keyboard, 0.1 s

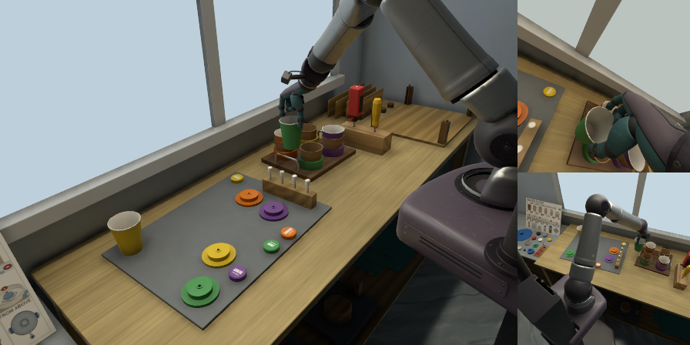R 78 442 1104, 0 100 0, -57 0 82, 45, tips 15 6 125, 15 86 126, 6 45 63, -10 43 55, -22 42 51. Base. Camera 645, -3 49 87, 100 5 0

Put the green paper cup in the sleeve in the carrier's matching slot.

> d15 f3 w11 e2 x15
